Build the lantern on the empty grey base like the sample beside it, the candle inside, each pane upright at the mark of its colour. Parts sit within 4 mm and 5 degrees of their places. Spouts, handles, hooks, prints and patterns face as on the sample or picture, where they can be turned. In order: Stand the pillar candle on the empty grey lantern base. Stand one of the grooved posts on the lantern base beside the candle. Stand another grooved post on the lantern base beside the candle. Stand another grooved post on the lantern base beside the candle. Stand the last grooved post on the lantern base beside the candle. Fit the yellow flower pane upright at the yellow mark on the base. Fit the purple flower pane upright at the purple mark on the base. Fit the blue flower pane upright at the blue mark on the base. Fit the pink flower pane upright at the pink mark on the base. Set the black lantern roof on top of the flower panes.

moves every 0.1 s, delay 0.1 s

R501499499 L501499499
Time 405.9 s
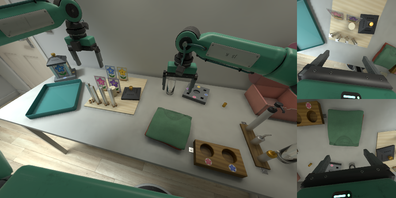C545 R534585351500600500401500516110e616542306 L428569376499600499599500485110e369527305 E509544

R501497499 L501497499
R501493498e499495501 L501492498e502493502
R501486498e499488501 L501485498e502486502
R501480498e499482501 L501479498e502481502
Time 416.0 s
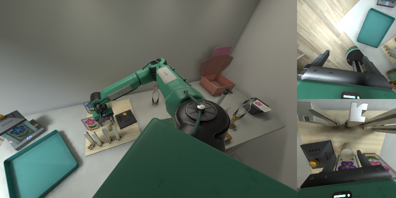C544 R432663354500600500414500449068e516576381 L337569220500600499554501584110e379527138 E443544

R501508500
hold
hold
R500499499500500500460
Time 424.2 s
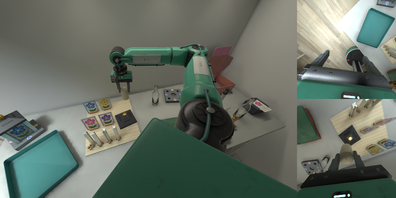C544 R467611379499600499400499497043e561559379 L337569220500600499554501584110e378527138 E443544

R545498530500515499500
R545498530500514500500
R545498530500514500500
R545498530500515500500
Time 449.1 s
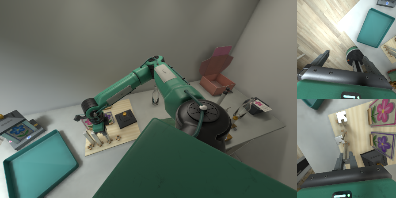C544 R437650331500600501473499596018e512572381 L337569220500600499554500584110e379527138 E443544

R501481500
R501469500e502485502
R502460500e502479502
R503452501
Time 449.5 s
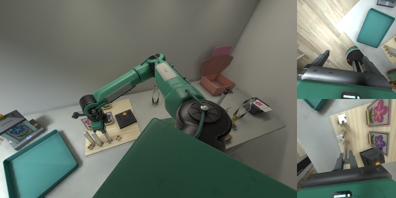C544 R437643331500600501473499596018e513569381 L337569220500600499554500584110e379527138 E443544

R504447503
R509447508500501500500
R516451514500502500500
R525457521500502500500
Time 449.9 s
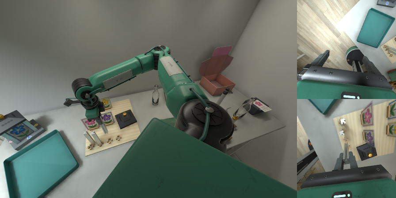C544 R439621333500600501474499597018e518559382 L337569220500600499554500584110e379527138 E443544

R532465527500502500500e543485502
R537476532500502500500
R540484534500502499500
R541489536500502499500
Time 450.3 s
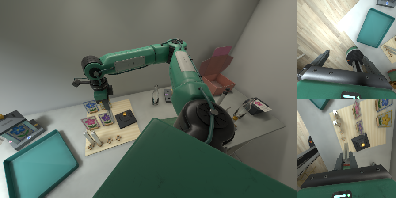C544 R452605344499600500477499597018e536553383 L337569220500600499554500584110e379527138 E443544

R541493536500502500500
R541494536500502500500
R541494536501502500500
R540493535501502500500
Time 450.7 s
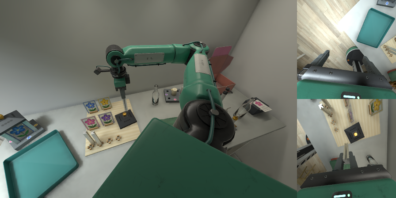C544 R469602360500600500480500598018e561556379 L337569220500600499554500584110e378527138 E443544

R541493536
R541493536500502499500
R541493536
R541493536500502500500
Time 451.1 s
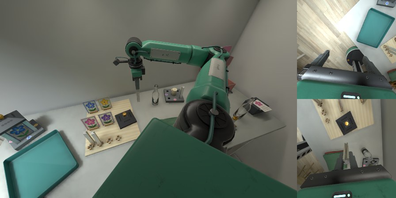C544 R487599376500600500482500598018e579558371 L337569221500600499554501584110e378527138 E443544

R541493535501502500500
R540493535501502500500
R541493536501502500500e518506486 Le499499502
R541493536500502500500
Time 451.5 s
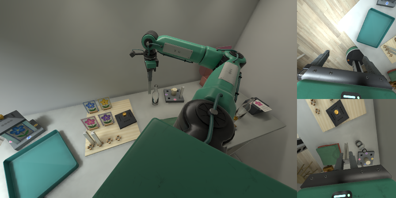C544 R505597392500600500485500599018e592560363 L336569221500600499554501584110e378527138 E443544

R540493536500502500500
R541493536501502499500
R541493536501502499500
R541493535501502500500e504502496
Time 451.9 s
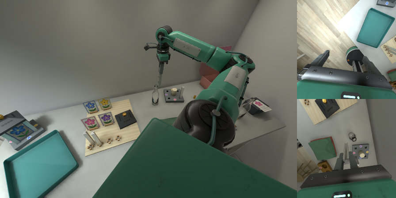C544 R523595409500600500488500599018e598562358 L336569221500600499554501584110e378527138 E443544

R541492536501502500500e501502499
R541492536501502500500e498501502
R540493536501502499500e496498504
R540493535501502499500e493499506
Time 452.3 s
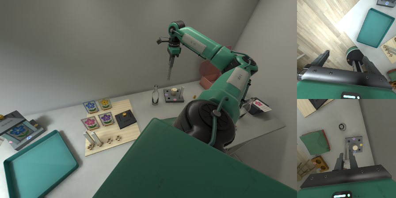C544 R541592425499600500491500600018e600562357 L336569221500600499554501584110e378527138 E443544

R540494536501502499500
R539499536501502500500
R539507535501502500500
R534520530501502499500
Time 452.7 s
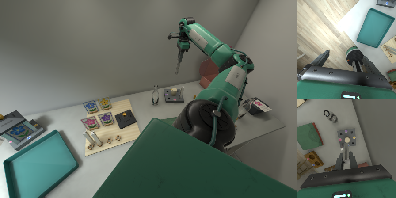C544 R559591441499600500494500600018e597561359 L336569221500600499554501584110e378527138 E443544

R528533525501502499500
R519544517
R510549509501501500500
R504552504
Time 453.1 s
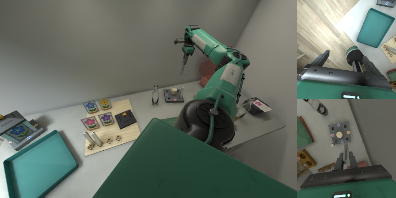C545 R572605452500600500497500600018e593560362 L336569221500600499554501584110e378527138 E443544

R501551500
R500548498
R499543498
R499534498
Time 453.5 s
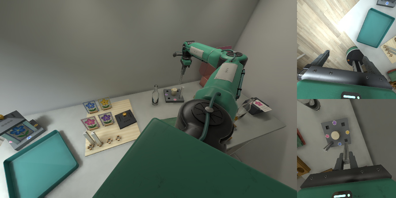C545 R573628454500600501497499600018e592560363 L336569221500600499554501584110e378527138 E443544

R500527498
R501519499
R500511499
R500504498
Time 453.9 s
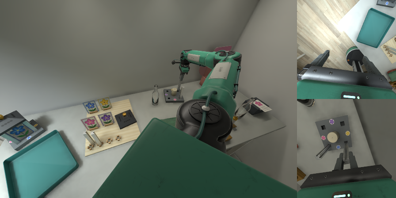C545 R573641454500600501497499600018e589560365 L336569220500600499554501584110e378527138 E443544

R500500498
hold
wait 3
R500498498
R499497497
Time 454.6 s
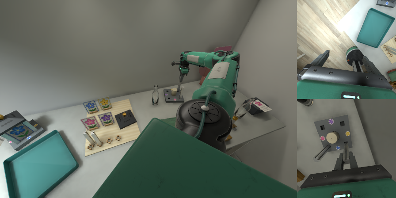C545 R573643454500600501497499600018e589560365 L336569221500600499554501584110e378527138 E443544

hold
hold
hold
R499500498
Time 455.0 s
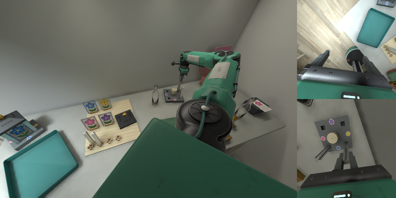C545 R572643453500600501497499600018e589560365 L336569221500600499554501584110e378527138 E443544

R498502498
R499504498
R500504499
R500504499
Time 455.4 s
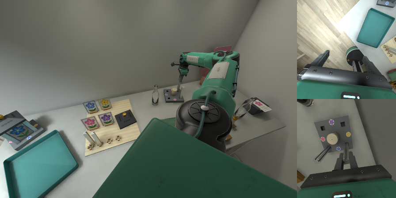C545 R572645453500600501497499600018e589560365 L336569221500600499554501584110e378527138 E443544

R500506499
R500508498
R500509498
R500508498499500500500
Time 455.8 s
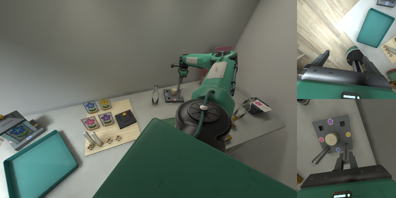C545 R572649453500600501497499600018e587561366 L336569221500600499554501584110e378527138 E443544

R500506498
hold
hold
R500500498
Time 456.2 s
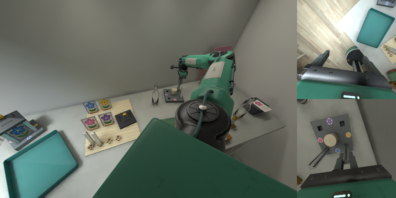C544 R572651453500600501498499600018e586561367 L336569221500600499554501584110e378527138 E443544

hold
R500500498500500500518
hold
hold
hold
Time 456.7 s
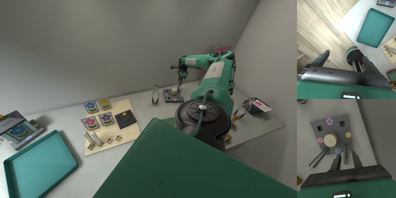C545 R572651453500600501498499600036e586561367 L336569221500600499554501584110e378527138 E443544

R500497498
R500490498
R500481499
R500470499
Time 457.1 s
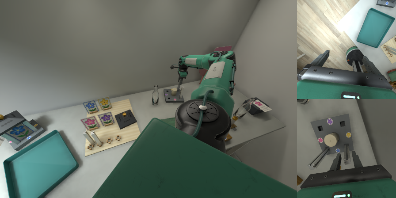C545 R572650453500600501498499600036e587561367 L336569221500600499554501584110e378527138 E443544

R498461497
R491456490500499500500
R482456483500498500500
R473464475500497500500e517499487
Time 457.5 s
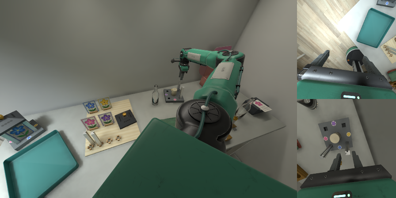C545 R570635452500600501497499600036e592559363 L336569220500600499554501584110e378527138 E443544

R465476469499497500500e514501489
R460487465499497500500e510501491
R459494463499497500500e508500493
R459498463500497501500e505500495
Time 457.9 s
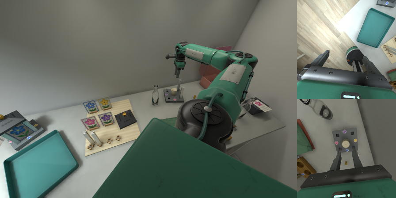C544 R556623440501600501493499600036e599559357 L336569221500600499554501584110e378527139 E443544

R458500462500497501500e502500498
R458501462499497500500
R458501462499497500500
R458501463499497501500
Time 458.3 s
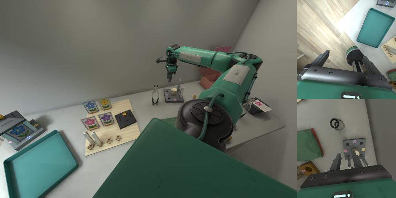C544 R538623424501600501488499599036e601559356 L336569221500600499554501584110e378527139 E443544

R458501463499497501500
R459500463499497501500
R460500464500497500500
R459500463500497500500
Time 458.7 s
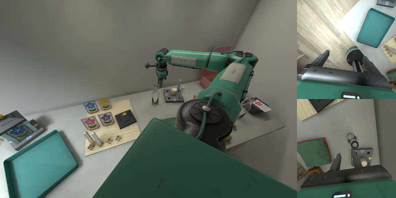C544 R519624408500600501484500599036e598558358 L336569221500600499554501584110e378527138 E443544

R459500463499497501500
R459500463499497501500
R460500464500497500500
R459500464500496500500
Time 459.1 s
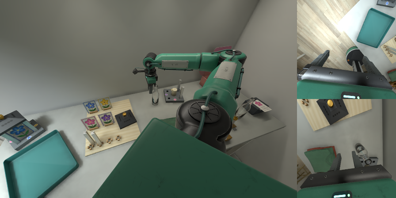C544 R501624393500600500479500598036e590559365 L336569221500600499554501584110e378527138 E443544

R460500464500496500500
R460500464500497500500
R459500463499497500500e459501520 Le499500502
R459501464499497501500
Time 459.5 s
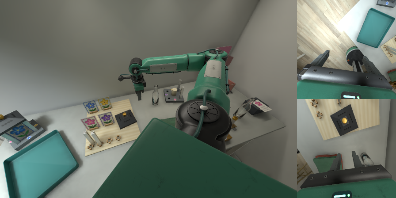C544 R483625377500600501474499597036e576561373 L336569221500600499554501584110e378527138 E443544

R460500465500497501500
R460501463500497500500
R460500464500497500500
R460500465500497500500e446501510
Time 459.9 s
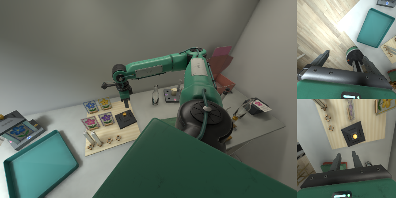C544 R465625361500600501470500595036e556562380 L337569221500600499554501584110e378527138 E443544

R460500465500497501500
R459499464500497501500
R460500464500497500500
R461503465500497500500
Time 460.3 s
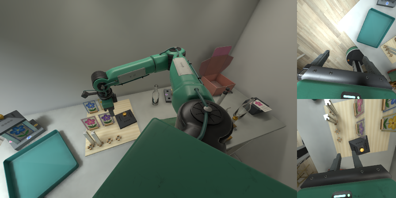C544 R447625346500600501465499594036e532563383 L337569221500600499554501584110e378527138 E443544

R462505466500497501500e445504492
R465509469499497501500e451506490
R471512474499497501500e459509489
R480517480500497500500e468510490
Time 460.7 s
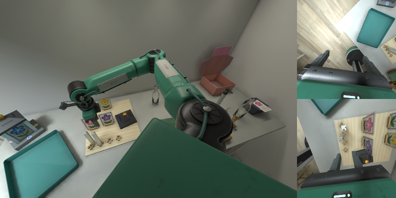C544 R430628331500600501461500592036e509565380 L337569220500600499554501584110e379527138 E443544

R487518487500497501500
R493516494
R498511498
R501506500500500500500
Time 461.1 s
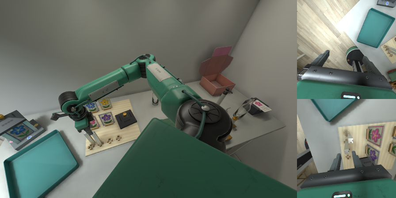C544 R423636325500600500458500591036e499569377 L337569220500600499554500584110e379527138 E443544

hold
hold
hold
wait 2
R502499501
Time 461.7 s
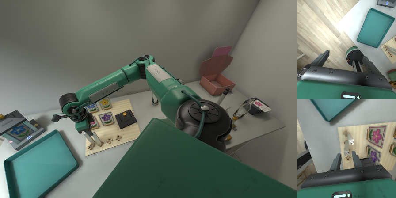C544 R423638325500600500458500591036e499570377 L337569220500600499554500584110e379527138 E443544

hold
hold
R502500500
hold
hold
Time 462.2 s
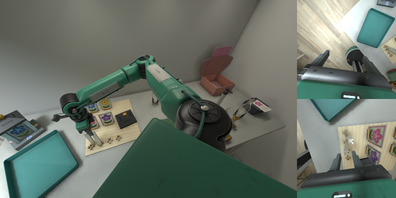C544 R423638325500600500458500591036e499570377 L337569220500600499554500584110e379527138 E443544

R502506500500501500500
R503514501500502500500
R503523501
R502528500
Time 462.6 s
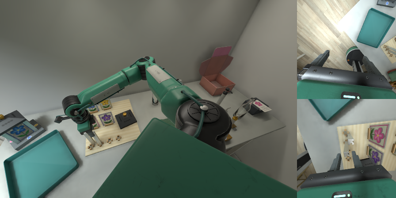C544 R423642326500600500459500591036e500572377 L337569220500600499554500584110e379527138 E443544

R502522499
R501512500
hold
R501500500
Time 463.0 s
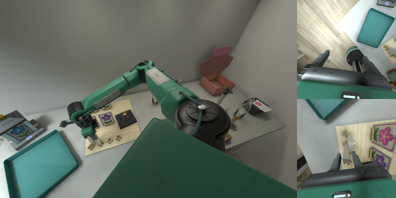C544 R424651326500600500459500591036e499576376 L337569220500600499554500584110e379527138 E443544

R501499500500500501464
hold
R501500500
hold
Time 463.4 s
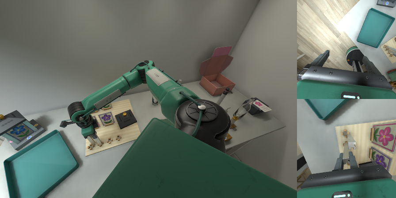C544 R424651326500600500459500591018e500576376 L337569220500600499554500584110e379527138 E443544

hold
hold
R501491500
R502481500
R504469502
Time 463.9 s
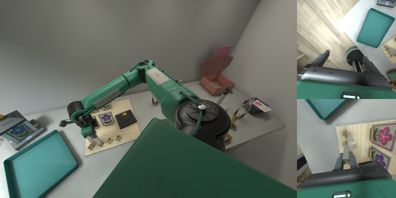C544 R424648326500600500459500591018e500576376 L337569220500600499554500584110e379527138 E443544

R508461505500501500500e507479505
R518458514500502500500
R528461522500503500500
R535467528500504500500
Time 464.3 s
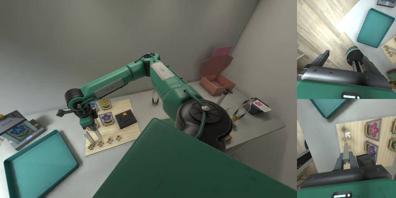C544 R429632330499600500461499592018e505568380 L337569220500600499554500584110e379527138 E443544

R539474531500504499500
R541479532500503499500
R542482533500503500500
R542484533500504500500
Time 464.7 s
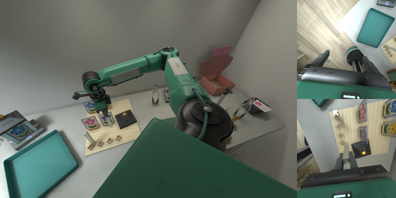C544 R446621343500600500466500594018e527562383 L337569220500600499554500584110e379527138 E443544

R542484534500504500500e552492496
R542484533500504499500e551493493
R542483533500504499500e550495489
R542484533501503500500
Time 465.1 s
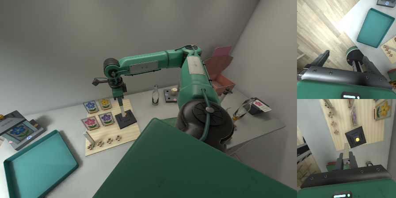C544 R464614359500600500472500596018e552559381 L337569220500600499554500584110e378527138 E443544

R542484534501503500500
R542484534500504500500
R542484533500504499500
R541484533501503499500
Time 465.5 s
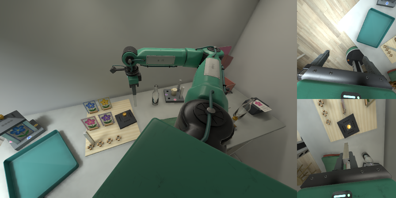C544 R482608374499600500477500597018e573559374 L337569221500600499554500584110e378527138 E443544

R541483533501503500500
R541483533500504500500
R542483533500504500500
R542484533500503500500e520503485
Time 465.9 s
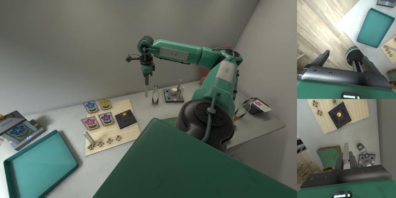C544 R500601389500600500483500598018e588559366 L336569221500600499554501584110e378527138 E443544

R541484533501503500500e516504487
R542483534501504499500e513504488
R542483533501504499500e509503490
R542484533500504500500e508503493
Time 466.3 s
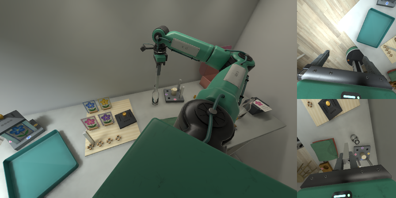C544 R519593404500600500488500599018e597560359 L336569221500600499554501584110e378527139 E443544

R541486533500504500500
R542492533501503499500
R541501533501503499500
R537518529501504500500
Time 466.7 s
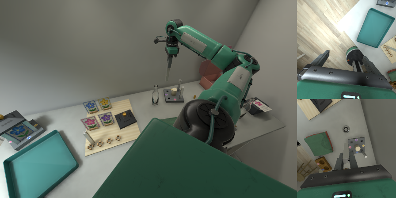C544 R537590419500600500493500600018e600561356 L336569221500600499554501584110e378527138 E443544

R529534522501504500500e505502494
R518546513e504504495
R508552506500501500500
R503554501
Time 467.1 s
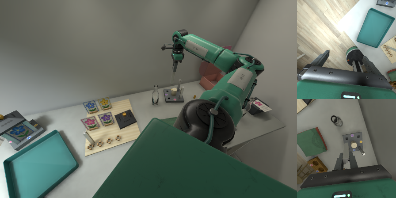C544 R548607428500600500497500600018e603562353 L336569221500600499554501584110e378527138 E443544

R500553499
R500549498501500500500
R500543498e495502504
R500535498e495503505
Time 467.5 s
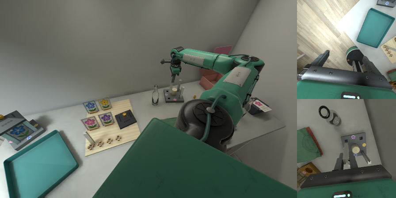C544 R548630428500600500498500600018e603561353 L336569221500600499554501584110e378527138 E443544

R500527498e494501506
R501520498e495500505
R500512498
R500505498
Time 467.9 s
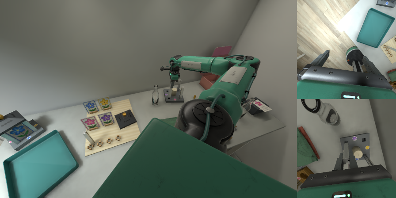C545 R548641428500600500498500600018e601561355 L336569221500600499554501584110e378527138 E443544

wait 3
R500498499
hold
R499497498
hold
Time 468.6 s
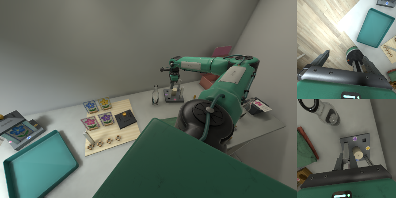C544 R548642428500600500498500600018e601561355 L336569221500600499554501584110e378527138 E443544

R499498498
hold
hold
R501502499
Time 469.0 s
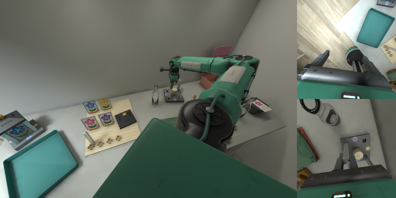C544 R547642428500600500498500600018e601561355 L336569221500600499554501584110e378527138 E443544

R502505499
R502506499
R501505499
R500505498
